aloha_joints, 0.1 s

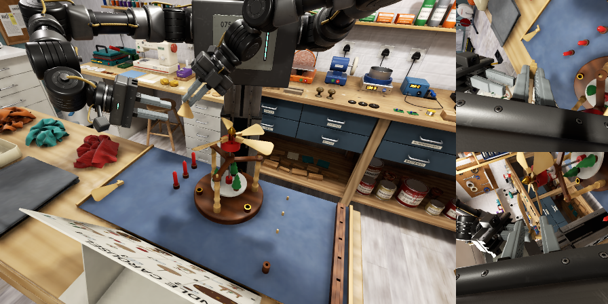R joints 99 51 -108 98 -26 62 -30, 476 -175 321, -38 86 -34, 8 -34 -94, 24. L joints 115 6 -102 123 -37 -15 -137, 401 -130 323, 19 -66 -72, -19 70 -69, 10. Torso joints 827. Camera 990 40 587, -80 -8 -59, -12 99 3
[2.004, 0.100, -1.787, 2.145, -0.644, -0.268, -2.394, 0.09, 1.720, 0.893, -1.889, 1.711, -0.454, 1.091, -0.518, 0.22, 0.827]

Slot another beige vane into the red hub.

[2.053, 0.115, -1.791, 2.109, -0.689, -0.136, -2.391, 0.00, 1.863, 0.892, -2.084, 1.701, -0.582, 1.029, -0.591, 0.22, 0.826]
